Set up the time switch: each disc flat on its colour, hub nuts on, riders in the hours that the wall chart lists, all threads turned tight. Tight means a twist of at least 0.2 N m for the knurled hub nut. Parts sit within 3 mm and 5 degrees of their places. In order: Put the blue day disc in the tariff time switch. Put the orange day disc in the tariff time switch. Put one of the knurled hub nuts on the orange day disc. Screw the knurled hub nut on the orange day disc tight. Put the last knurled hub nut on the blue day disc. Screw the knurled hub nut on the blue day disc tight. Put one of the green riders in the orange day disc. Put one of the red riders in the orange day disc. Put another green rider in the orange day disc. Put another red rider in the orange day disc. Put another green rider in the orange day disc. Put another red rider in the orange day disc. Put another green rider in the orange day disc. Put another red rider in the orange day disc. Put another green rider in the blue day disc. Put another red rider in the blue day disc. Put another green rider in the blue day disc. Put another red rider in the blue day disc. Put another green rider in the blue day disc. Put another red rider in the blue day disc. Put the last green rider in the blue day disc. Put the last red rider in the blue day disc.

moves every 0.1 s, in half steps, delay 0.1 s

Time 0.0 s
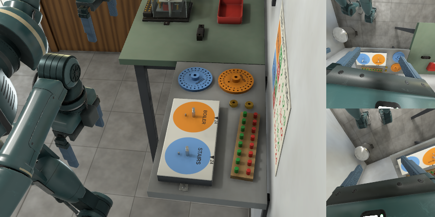C546 R438660383500600500537500593110e412622314 L445631459501600500536500593110e404591520

hold
B505501500
B517504500
B533507500
B544510500
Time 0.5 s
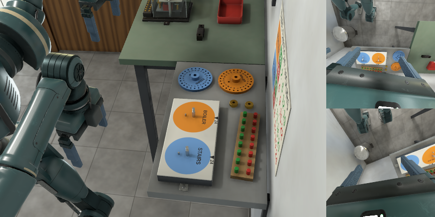C546 R442659382501600500537500593110e415622314 L449631458501600500536500593110e407591520

B548510500
B543509499
B531507499
B515504500
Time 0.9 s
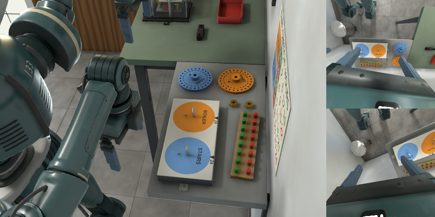C546 R465660379500600500537500593110e438622310 L472631454500600500536500593110e430591516

hold
hold
hold
hold
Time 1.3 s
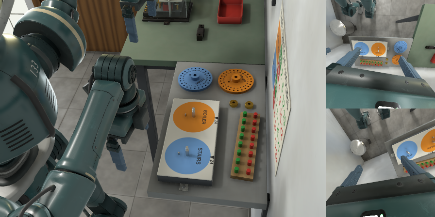C546 R464660379500600500537500593110e439622310 L472631455501600500536500593110e430591516

hold
hold
hold
L502500501
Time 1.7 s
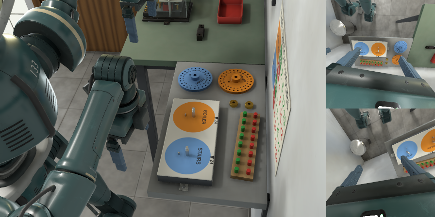C546 R465660379500600500537500593110e439622310 L472631455501600500536500593110e430591516

L505502504498498499500
L509504510498496499500e496506505
L516506516496494499500e494508506
L524510521495490496500e492514510
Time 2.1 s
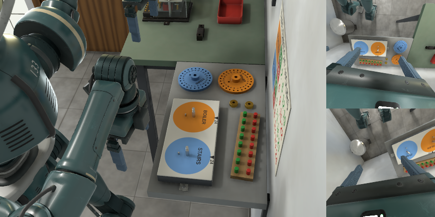C546 R465660379500600500537500593110e439622310 L474632457501600498533501594110e430593517

L529514527495488496500e493520514
L533518535494486498500e492524516
L536524538492486497500e492528518
L538530543492486497500e492532518
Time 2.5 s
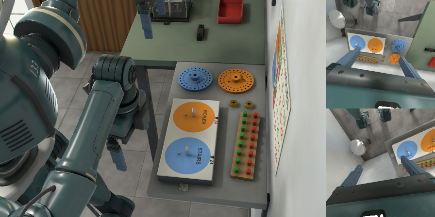C546 R465660379500600500537500593110e439622310 L480635463503600494525505597110e429597520

L541536546492484497500e494536517
L541542548494484498500
L540550550496486499500
L538558549496486499500e501542515
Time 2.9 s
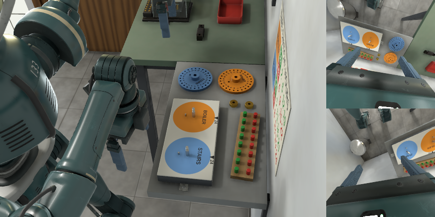C546 R465660379500600500537500593110e439622310 L490646475506599489512511599110e427606524

L536562548498488499500e504544514
L535568546500490500500e507542511
L531572540501492503500e509544510
L528572535503494503500e513540506
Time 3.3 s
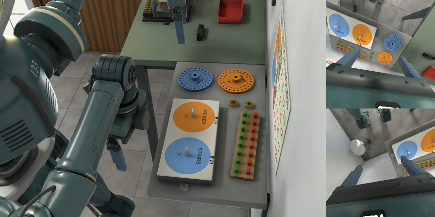C546 R465660379500600500537500593110e439622310 L498661485506599488504512599110e429616527

L523572531505496504500e513538505
L520570528506496502500e514536503
L517566523506498502500e515532501
L514562520508502503500e515524499
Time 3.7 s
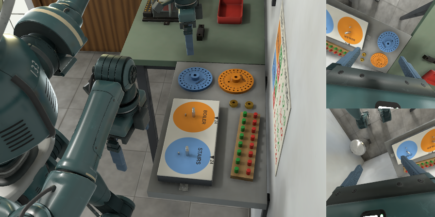C546 R465660379500600500537500593110e439622310 L502675491504600491501509600110e431623528

L513556517508502503500e518522498
L510548514508502503500e518522498
L509540511508502503500e513518498
L506534508506502502500e511512498
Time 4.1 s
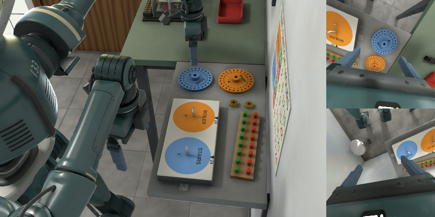C546 R465660379500600500537500593110e439622310 L504686495502600497503503600110e435628527

L504526506504502501500
L502516505504502501500
L501510503502502501500
hold
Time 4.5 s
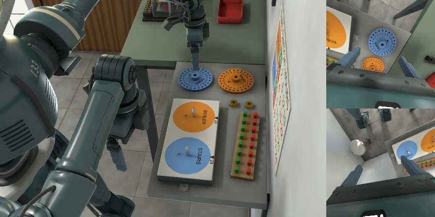C546 R465660379500600500537500593110e439622310 L505692496500600500504500600110e437630526

hold
R499500497 L499500502500500500460
R490500480e486488478 L499514502500500500460
R480500459e470474458 L497530503500500500460
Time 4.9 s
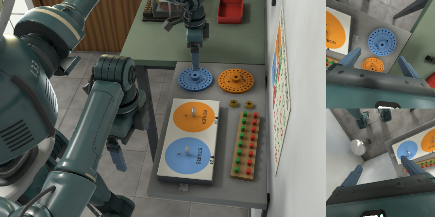C546 R464660377500600500537500593110e438621308 L505693496500600500504500600097e437630526

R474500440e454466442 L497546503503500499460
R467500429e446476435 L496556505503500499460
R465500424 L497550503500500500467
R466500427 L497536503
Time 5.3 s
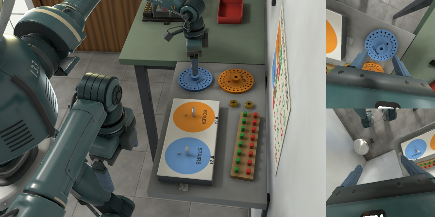C546 R458660364501600500537500593110e430616298 L505703497501600501505499600065e438630526

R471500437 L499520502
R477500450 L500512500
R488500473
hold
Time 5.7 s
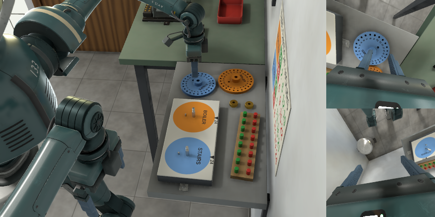C546 R452660352500600500537500593110e418619286 L504707498501600501505499600046e438631526

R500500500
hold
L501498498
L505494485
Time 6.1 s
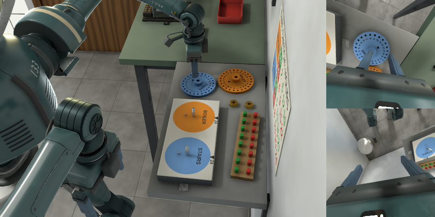C546 R452660352500600500537500593110e418619286 L505707497501600501505499600046e438631526

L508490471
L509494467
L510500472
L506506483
